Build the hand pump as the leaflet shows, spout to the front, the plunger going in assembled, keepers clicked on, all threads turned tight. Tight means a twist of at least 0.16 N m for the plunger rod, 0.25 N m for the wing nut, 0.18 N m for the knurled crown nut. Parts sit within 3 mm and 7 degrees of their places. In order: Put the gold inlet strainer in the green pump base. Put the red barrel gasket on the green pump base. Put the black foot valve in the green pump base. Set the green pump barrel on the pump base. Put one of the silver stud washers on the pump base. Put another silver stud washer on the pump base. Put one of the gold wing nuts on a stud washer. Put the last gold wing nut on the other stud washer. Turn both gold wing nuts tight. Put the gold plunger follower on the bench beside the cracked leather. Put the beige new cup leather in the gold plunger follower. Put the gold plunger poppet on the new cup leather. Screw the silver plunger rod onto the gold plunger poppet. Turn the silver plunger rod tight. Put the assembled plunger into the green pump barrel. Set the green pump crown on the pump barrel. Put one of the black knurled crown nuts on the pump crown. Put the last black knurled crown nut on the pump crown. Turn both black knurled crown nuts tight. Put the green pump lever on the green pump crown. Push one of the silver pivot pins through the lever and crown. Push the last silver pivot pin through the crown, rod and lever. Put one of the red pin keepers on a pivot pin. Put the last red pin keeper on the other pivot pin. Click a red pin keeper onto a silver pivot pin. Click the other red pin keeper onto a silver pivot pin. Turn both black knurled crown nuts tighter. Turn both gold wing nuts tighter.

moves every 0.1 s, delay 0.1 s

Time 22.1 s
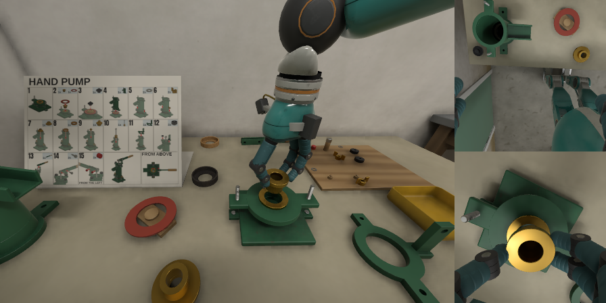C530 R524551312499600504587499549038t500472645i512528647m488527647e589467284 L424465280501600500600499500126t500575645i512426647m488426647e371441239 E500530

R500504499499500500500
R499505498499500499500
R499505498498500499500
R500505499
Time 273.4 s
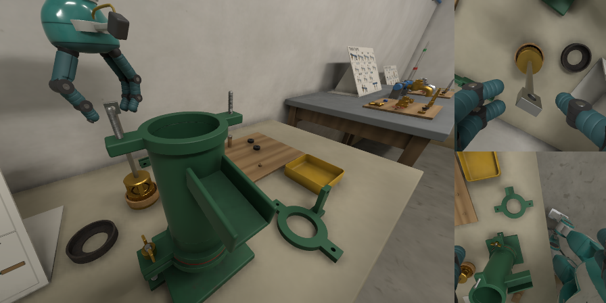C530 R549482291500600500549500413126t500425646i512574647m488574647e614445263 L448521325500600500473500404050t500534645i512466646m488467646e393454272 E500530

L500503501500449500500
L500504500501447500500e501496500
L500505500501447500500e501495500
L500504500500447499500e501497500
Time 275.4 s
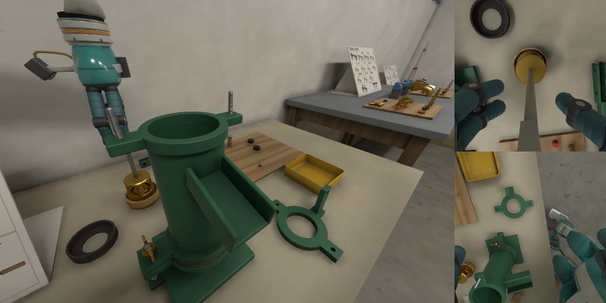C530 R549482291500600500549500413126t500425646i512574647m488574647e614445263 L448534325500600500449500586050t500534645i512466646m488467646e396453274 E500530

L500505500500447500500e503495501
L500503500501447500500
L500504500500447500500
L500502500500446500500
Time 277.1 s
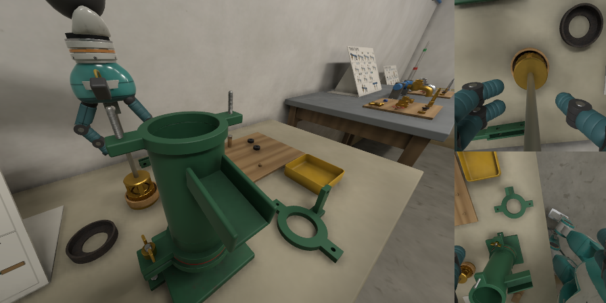C530 R549482291500600500549500413126t500425646i512574647m488574647e614445263 L448539325500600500411500454050t500534645i512466646m488467646e398452275 E500530

L500506500
L500500500
hold
hold
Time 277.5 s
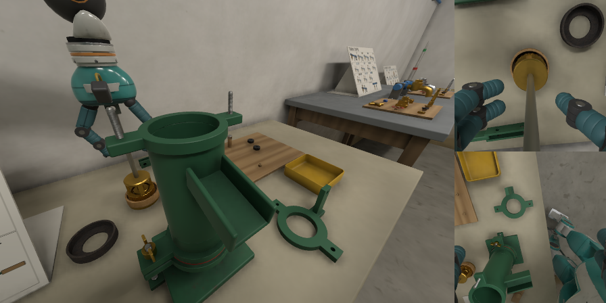C530 R549482291500600500549500413126t500425646i512574647m488574647e614445263 L448540325500600500411500454050t500534645i512466646m488467646e398452275 E500530

hold
hold
hold
L499504500
L498507500501500501500
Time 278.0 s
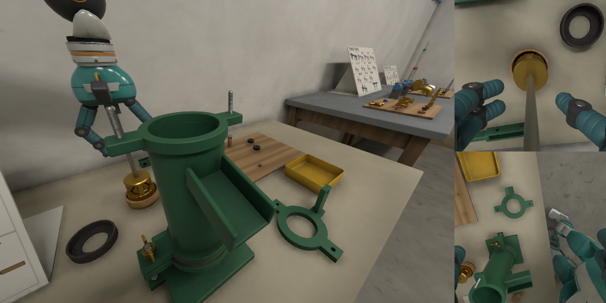C530 R549482291500600500549500413126t500425646i512574647m488574647e614445263 L448540325500600500411500455050t500534645i512466646m488467646e398453275 E500530

L498509500
L499510499500502500500
L499511499499514500500
L498511499499528501500
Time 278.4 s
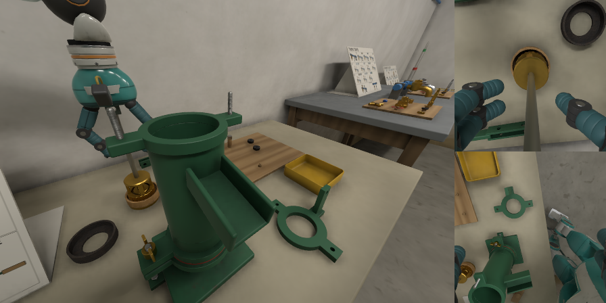C530 R549483291500600500549500413126t500425646i512574647m488574647e614445264 L448541325500600501407501463050t500534645i512466646m488467646e398453276 E500530

L498511498499541501500
L498512498499550500500
L498512499499554501500
L498511499499554501500
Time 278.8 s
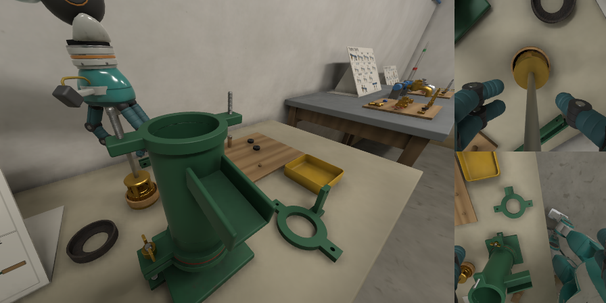C530 R549483291500600500549500413126t500425646i512574647m488574647e614446264 L448541325501600502402501521050t500534645i512466646m488467646e397455275 E500530

L498511499498555501500
L498511499499555501500e501506501
L498511499499555501500e501505501
L498511499499555501500e501507502
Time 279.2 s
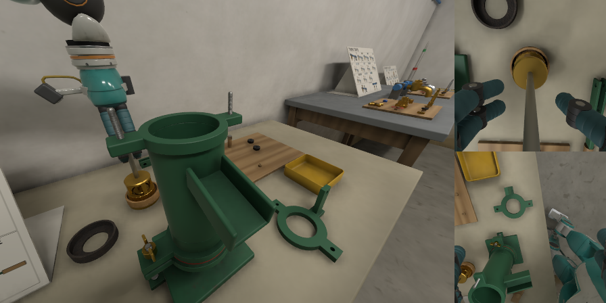C530 R549483291500600500549500413126t500425646i512574647m488574647e614445263 L448541325501600501458499591050t500534645i512466646m488467646e396456275 E500530

L498511499499555501500
L498511499499554501500
L498511499499554502500
L499511499498555502500
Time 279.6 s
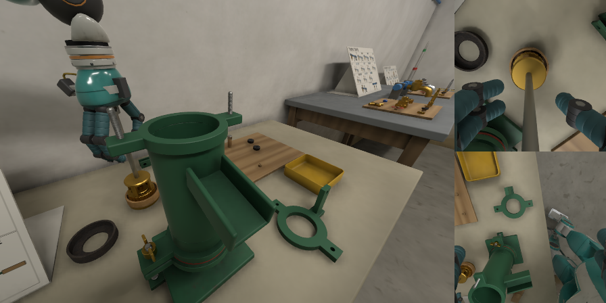C530 R549483291500600500549500413126t500425646i512574647m488574647e614445264 L448541325501600502538498593050t500534645i512466646m488467646e395458275 E500530

L499511499498555501500
L499511499499555501500
L499511499499555501500e502505502
L499511499498555501500e503504503
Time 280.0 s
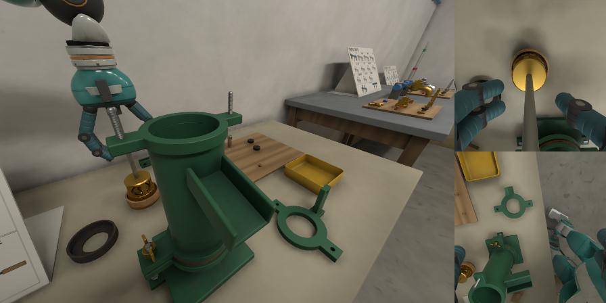C530 R549483291500600500549500413126t500425646i512574647m488574647e614445264 L448541325501600501594498534050t500534645i512466646m488467646e395459275 E500530

L499511499499555502500
L499511499499555502500
L499511499499555501500
L499511498499555501500
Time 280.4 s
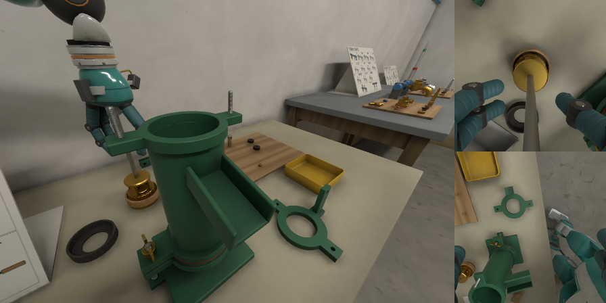C530 R549482291500600500549500413126t500425646i512574647m488574647e614445264 L448541325501600501593499464050t500534645i512466646m488467646e395460275 E500530

L499511498499555502500
L499511498498555502500
L499511498498555501500e502504501
L499511498499555501500e501503501
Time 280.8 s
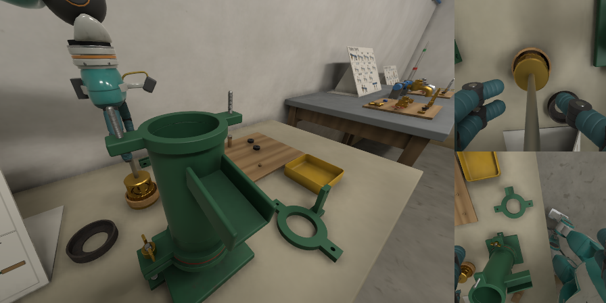C530 R549482291500600500549500413126t500425646i512574647m488574647e614445264 L448541325500600500537500407050t500534645i512466646m488467646e395461275 E500530

L499511499499555501500e501505501
L499511498499553501500e500506501
L498511498499545501500
L498511499499536501500
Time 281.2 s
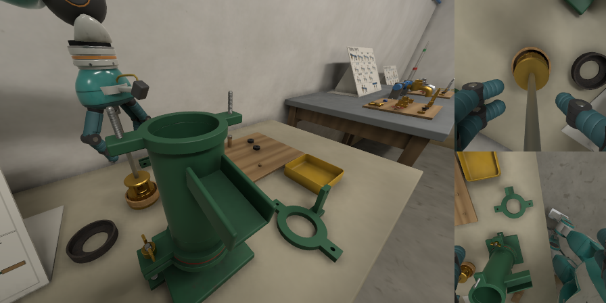C530 R549482291500600500549500413126t500425646i512574647m488574647e614445264 L448541325500600501459501409050t500534645i512466646m488467646e395461275 E500530

L498511499499521501500
hold
hold
hold
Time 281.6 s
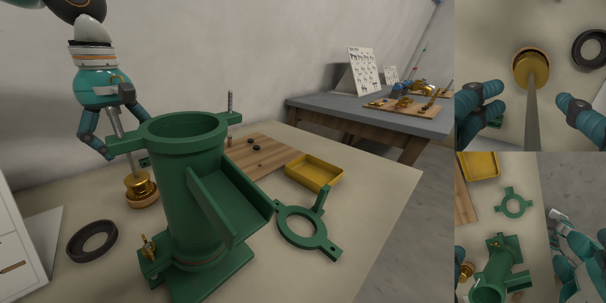C530 R549482291500600500549500413126t500425646i512574647m488574647e614445264 L448541325500600501438501422050t500534645i512466646m488467646e395462275 E500530

L498507498
L498503498
L499500499
L499499499500498500500
L499499500500486500500
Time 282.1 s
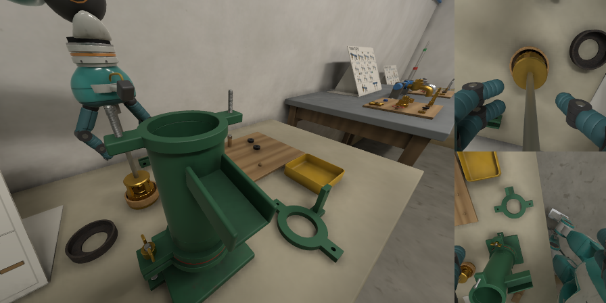C530 R549482291500600500549500413126t500425646i512574647m488574647e614445263 L448540325500600500438500422050t500534645i512466646m488467646e395461275 E500530

L499499500500472500500
L500500500500460500500
L500501500500451500500e502496500
L500502500500447500500
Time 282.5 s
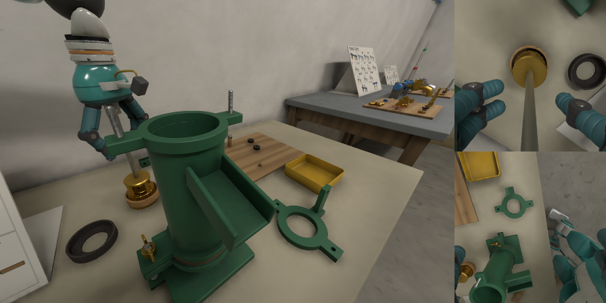C530 R549482291500600500549500413126t500425646i512574647m488574647e614445263 L447539325500600500481500402050t500534645i512466646m488467646e395461274 E500530

L500501500501446500500
L500502499500446500500
L500501500500446500500
L500501500500446500500e501496501
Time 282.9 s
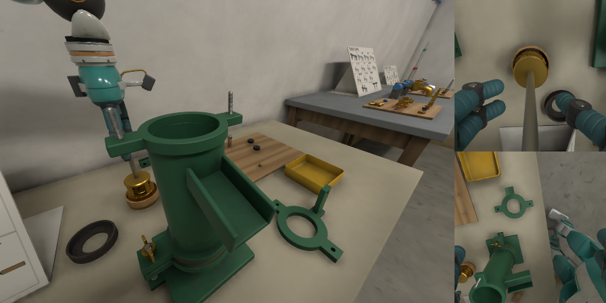C530 R549482291500600500549500413126t500425646i512574647m488574647e614445263 L447540325500600500567500426050t500534645i512466646m488467646e395460274 E500530

L500501500500447500500
L500501500501447500500
L500501500501446500500
L500501500500446500500
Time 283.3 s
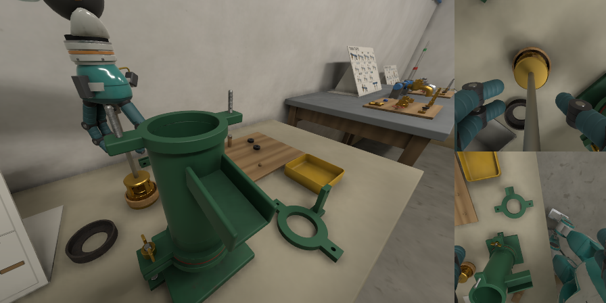C530 R549482291500600500549500413126t500425646i512574647m488574647e614445263 L447539325500600500599500488050t500534645i512466646m488467646e395458275 E500530

L500501500500446500500e502496500
L500501500500446500500
L501500500500446500500
L500502499500446500500
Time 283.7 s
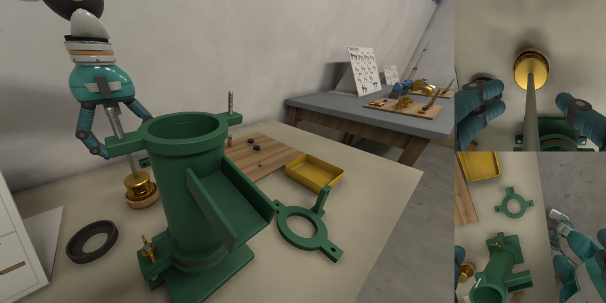C530 R549482291500600500549500413126t500425646i512574647m488574647e614445263 L447540325500600500576500565050t500534645i512466646m488467646e396457274 E500530

L500501500500446500500e501495500
L500500500500446500500
L500500500500446500500
L500501500501446500500
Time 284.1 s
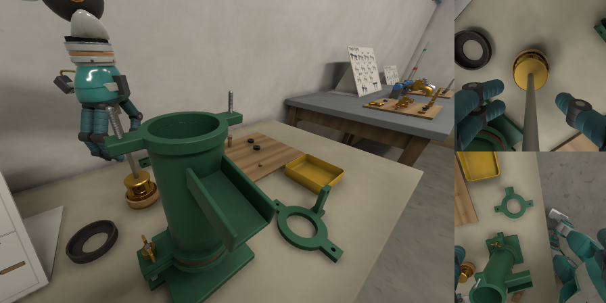C530 R549482291500600500549500413126t500425646i512574647m488574647e614445263 L447540325500600500505500600050t500534645i512466646m488467646e396456275 E500530

L500501500501446500500e502495500
L500501499500447500500
L501500499500446500500
L500501500500446500500
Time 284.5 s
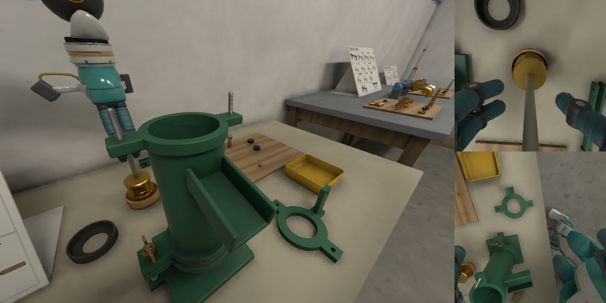C530 R549482291500600500549500413126t500425646i512574647m488574647e614445263 L447540324500600501430500571050t500534645i512466646m488467646e397454275 E500530

L500500501500447500500e503494501
L500500500500446500500
L500500499500447500500
L500500500500455500500
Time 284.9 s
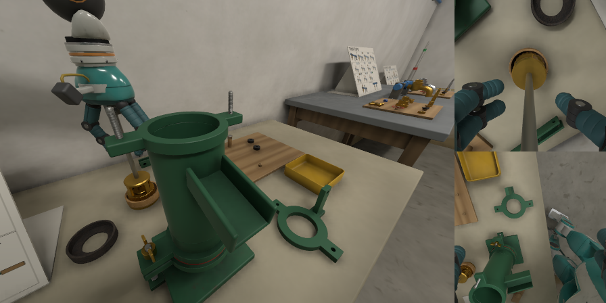C530 R549482291500600500549500413126t500425646i512574647m488574647e614445263 L447540325500600500401500488050t500534645i512466646m488467646e398452275 E500530

L500502500500466500500
L500506500500481500500
L500509500
L500511500
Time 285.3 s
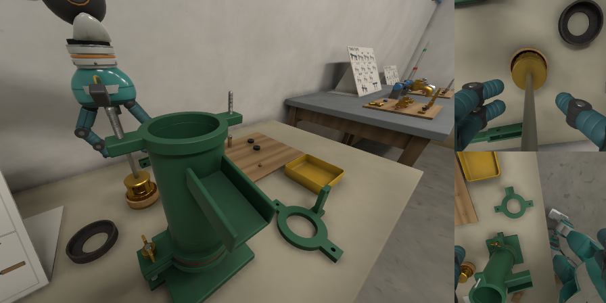C530 R549482291500600500549500413126t500425646i512574647m488574647e614445263 L447541325500600500410500457050t500534645i512466646m488467646e399452275 E500530

L500513499499503500500
L499514499499514500500
L499514499499528501500
L498514498499542502500e501507503
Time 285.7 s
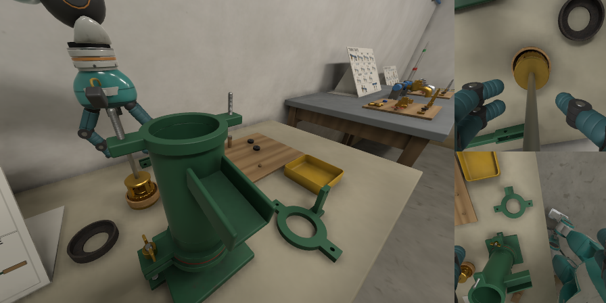C530 R549483291500600500549500413126t500425646i512574647m488574647e614446264 L448541326501600502405502469050t500534645i512466646m488467646e398453276 E500530

L498514498498551502500e501507503
L498514498498554502500e501509502
L498514498498555501500e500510502
L499514498498556501500
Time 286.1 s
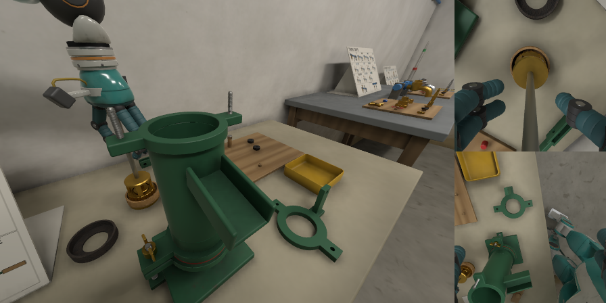C530 R549483291500600500549500413126t500425646i512574647m488574647e614446264 L448541325501600502409500542050t500534645i512466646m488467646e398454276 E500530

L499514498499556502500
L498514499499556502500
L498514498499555502500
L498514498498555502500
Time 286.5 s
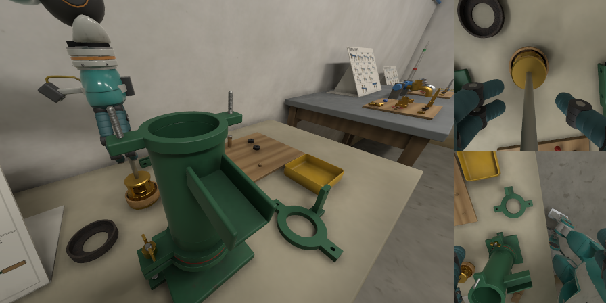C530 R549482291500600500549500413126t500425646i512574647m488574647e614445264 L448541326501600502479498598050t500534645i512466646m488467646e396456275 E500530

L499514498498556502500
L499514498499556501500e502507502
L498514498498556501500
L498514498498556502500
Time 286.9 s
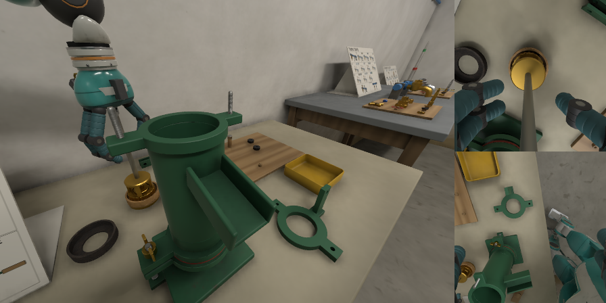C530 R549482291500600500549500413126t500425646i512574647m488574647e614445264 L448541326502600501558498581050t500534645i512466646m488467646e396457275 E500530

L498514498499555502500
L498514498499556501500
L498514498498556501500
L498514498498555502500e503507503
